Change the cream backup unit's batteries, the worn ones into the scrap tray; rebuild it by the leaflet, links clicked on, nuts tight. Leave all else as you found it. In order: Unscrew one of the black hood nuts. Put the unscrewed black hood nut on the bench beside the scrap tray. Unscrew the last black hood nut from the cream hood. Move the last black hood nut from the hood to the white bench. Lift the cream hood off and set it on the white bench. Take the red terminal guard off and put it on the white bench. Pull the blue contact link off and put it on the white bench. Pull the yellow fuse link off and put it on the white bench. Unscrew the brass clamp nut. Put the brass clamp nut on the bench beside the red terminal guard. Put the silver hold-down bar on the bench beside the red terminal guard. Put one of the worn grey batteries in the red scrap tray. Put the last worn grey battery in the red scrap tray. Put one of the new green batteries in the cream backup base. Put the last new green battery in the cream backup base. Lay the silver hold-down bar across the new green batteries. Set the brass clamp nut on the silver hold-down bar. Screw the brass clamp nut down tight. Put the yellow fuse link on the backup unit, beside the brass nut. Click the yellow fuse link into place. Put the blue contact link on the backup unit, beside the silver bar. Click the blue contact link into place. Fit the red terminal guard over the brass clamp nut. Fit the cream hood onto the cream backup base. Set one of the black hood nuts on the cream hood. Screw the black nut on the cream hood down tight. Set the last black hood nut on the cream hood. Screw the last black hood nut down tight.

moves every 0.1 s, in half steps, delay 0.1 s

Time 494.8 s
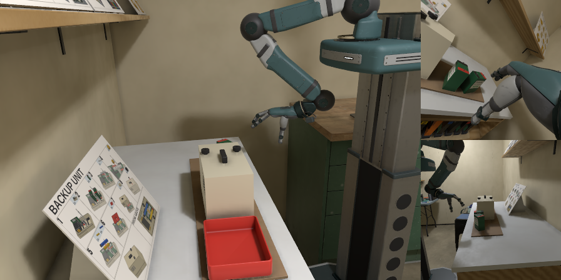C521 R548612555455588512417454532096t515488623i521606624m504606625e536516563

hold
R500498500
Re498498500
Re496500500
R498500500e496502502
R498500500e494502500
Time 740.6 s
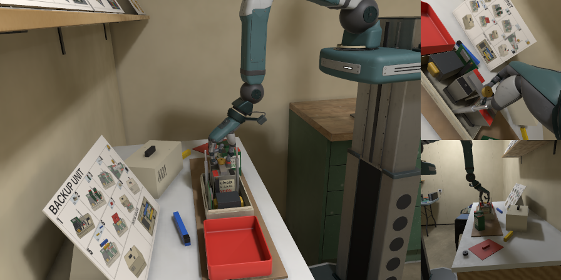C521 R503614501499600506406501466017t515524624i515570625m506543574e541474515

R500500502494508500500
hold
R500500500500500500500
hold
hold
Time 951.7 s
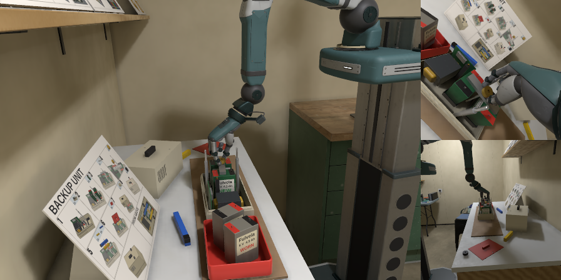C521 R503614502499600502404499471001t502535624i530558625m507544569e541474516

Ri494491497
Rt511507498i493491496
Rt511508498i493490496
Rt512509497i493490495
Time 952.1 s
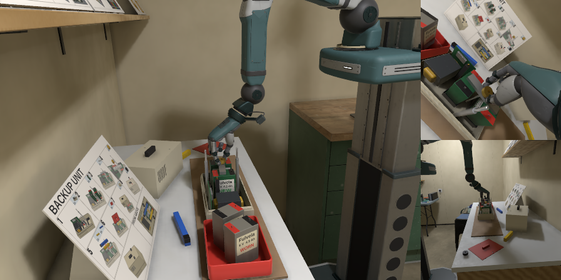C521 R503614502499600502404499471004t504533624i526560626m507544569e541474516

Rt512511496i494489495
Rt512512496i495488496
hold
Rt509514496
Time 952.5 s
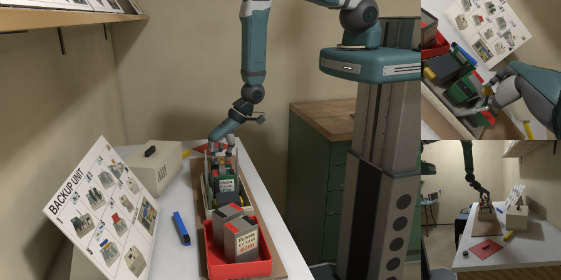C521 R503614502499600502404499471010t511530624i518564626m507544569e541474516

Rt503498500i499501500
Rt502495500i499504500
Rt500495499i500503499
Rt495498499i506501499
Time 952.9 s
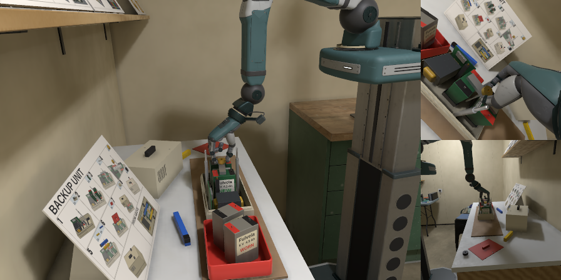C521 R503614502499600502404499471013t516527624i515566626m507544569e541474516

Rt488502500i512498500
Rt484506500i514494500
Rt488508500i510493500
Rt497509500i502491499
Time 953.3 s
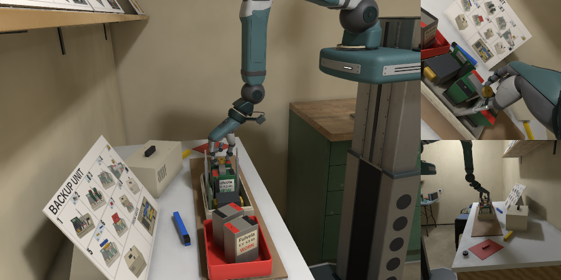C521 R503614502499600502404499471013t505527624i526565626m507544569e541474516

Rt506512500i496489498
Rt510513498i493487496
Rt511508499i494490497
Rt511507499
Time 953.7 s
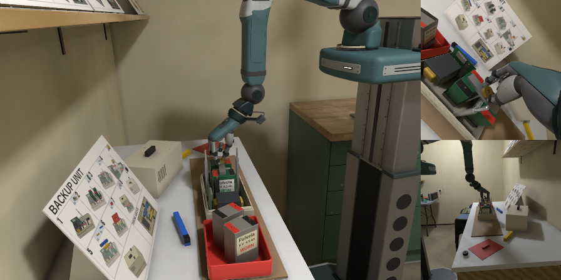C521 R503614502499600502404499471001t502536624i529559626m507544569e541474516

Rt511507498i494490496
Rt511508498i494490496
Rt511509497i493490495
Rt511510496i494489495
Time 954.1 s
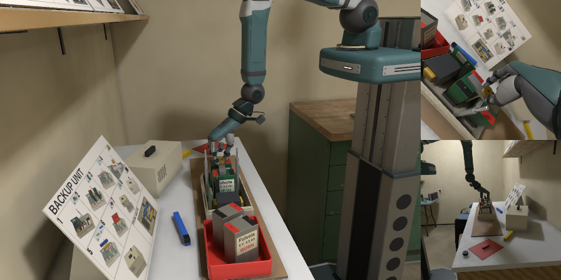C521 R503614502499600502404499471005t506533624i525561626m507544569e541474516

Rt511512496i495488496
Rt510513496i497487496
hold
Rt503499500i498500500
